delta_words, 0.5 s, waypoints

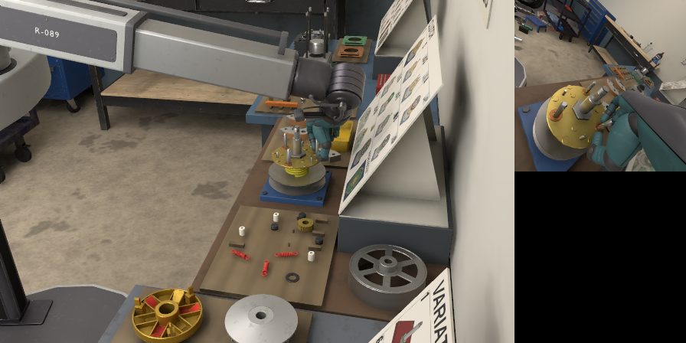R 112 579 1069, 0 100 0, -21 0 98, 3, tips 18 31 104, 18 64 105, 7 33 76, -8 30 69, -18 31 61. Base. Camera 660, -2 50 87, 100 4 0

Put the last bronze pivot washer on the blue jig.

R right 1 up 39 near 2 ccw 1 open 1t500500500i500501501m500502505r499500503l500500503 B500500500
